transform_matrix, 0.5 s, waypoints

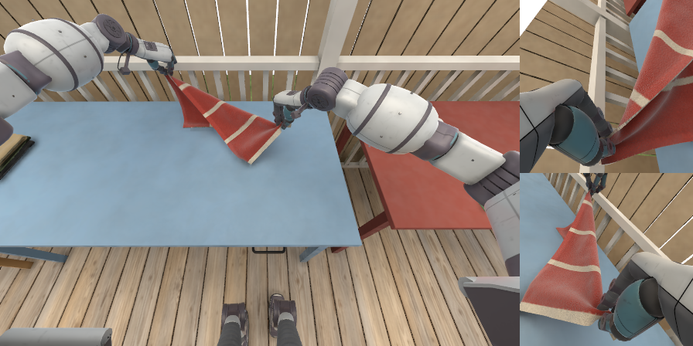R 694 -82 971, 7 5 -100, 81 57 9, 0, tips 19 45 153, 30 64 155, 5 65 155. L 955 395 1023, 48 15 -86, -40 91 -7, 0, tips 21 -47 153, 30 -62 155, 6 -61 154. Base. Head 0 58. Camera 138 -1 1503, 53 0 -85, 0 -100 0
right matrix: -0.577 0.814 0.070 0.694 0.817 0.574 0.055 -0.082 0.004 0.089 -0.996 0.971; gripper: 0.000; thumb: 0.019 0.045 0.153; index: 0.030 0.064 0.155; middle: 0.005 0.065 0.155
left matrix: -0.777 -0.405 0.481 0.955 -0.381 0.912 0.152 0.395 -0.500 -0.065 -0.863 1.023; gripper: 0.000; thumb: 0.021 -0.047 0.153; index: 0.030 -0.062 0.155; middle: 0.006 -0.061 0.154
base: 0.000 0.000 0.000
head: 0.001 1.012

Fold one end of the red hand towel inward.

right matrix: -0.578 0.813 0.071 0.692 0.816 0.575 0.055 -0.082 0.003 0.090 -0.996 0.974; thumb: 0.026 0.082 0.136; index: 0.028 0.040 0.143; middle: 0.007 0.051 0.148
left matrix: -0.775 -0.406 0.483 0.953 -0.382 0.911 0.153 0.397 -0.503 -0.066 -0.862 1.026; thumb: 0.026 -0.083 0.136; index: 0.028 -0.036 0.142; middle: 0.007 -0.050 0.148
base: 0.022 -0.008 0.000
head: 0.002 1.012
